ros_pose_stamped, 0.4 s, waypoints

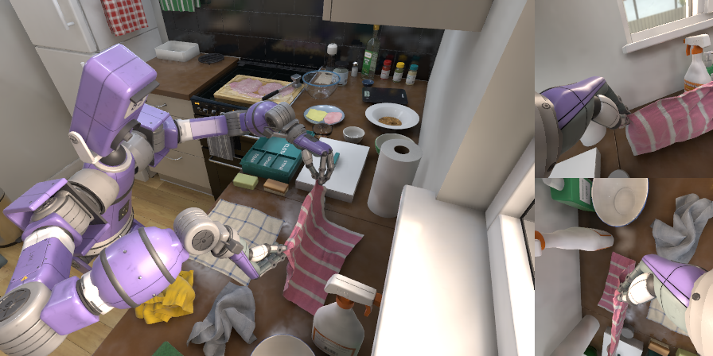R 613 -115 174, 62 73 -27, 3 -37 -93, 0, tips 15 43 124, 22 51 126, 4 45 125, -12 47 122. L 659 143 176, 28 -41 -86, -91 16 -38, 0, tips 14 -42 124, 21 -49 125, 5 -49 126, -13 -47 121. Base. Camera 723 -506 754, -24 71 -66, 96 29 -5
right_pose: {position: {x: 0.6133, y: -0.1149, z: 0.1743}, orientation: {x: -0.777, y: 0.175, z: -0.280, w: 0.535}}
right_gripper: {position: 0.0000}
right_thumb: {thumb_x: 0.0150, thumb_y: 0.0434, thumb_z: 0.1243}
right_index: {index_x: 0.0220, index_y: 0.0510, index_z: 0.1259}
right_middle: {middle_x: 0.0037, middle_y: 0.0453, middle_z: 0.1245}
right_ring: {ring_x: -0.0124, ring_y: 0.0472, ring_z: 0.1216}
left_pose: {position: {x: 0.6589, y: 0.1430, z: 0.1760}, orientation: {x: 0.594, y: -0.761, z: 0.259, w: 0.017}}
left_gripper: {position: 0.0000}
left_thumb: {thumb_x: 0.0138, thumb_y: -0.0416, thumb_z: 0.1243}
left_index: {index_x: 0.0214, index_y: -0.0494, index_z: 0.1254}
left_middle: {middle_x: 0.0048, middle_y: -0.0493, middle_z: 0.1260}
left_ring: {ring_x: -0.0126, ring_y: -0.0467, ring_z: 0.1214}
base: {forward: 0.0000, left: 0.0000, turn_left: 0.000}

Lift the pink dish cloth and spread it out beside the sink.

right_pose: {position: {x: 0.5041, y: -0.0955, z: 0.0780}, orientation: {x: -0.852, y: 0.261, z: -0.153, w: 0.427}}
right_gripper: {position: 0.0009}
right_thumb: {thumb_x: 0.0201, thumb_y: 0.0811, thumb_z: 0.1024}
right_index: {index_x: 0.0179, index_y: 0.0256, index_z: 0.1129}
right_middle: {middle_x: 0.0055, middle_y: 0.0364, middle_z: 0.1193}
right_ring: {ring_x: -0.0124, ring_y: 0.0471, ring_z: 0.1216}
left_pose: {position: {x: 0.5498, y: 0.1625, z: 0.0724}, orientation: {x: 0.605, y: -0.758, z: 0.225, w: 0.094}}
left_thumb: {thumb_x: 0.0206, thumb_y: -0.0801, thumb_z: 0.1024}
left_index: {index_x: 0.0182, index_y: -0.0247, index_z: 0.1121}
left_middle: {middle_x: 0.0049, middle_y: -0.0370, middle_z: 0.1191}
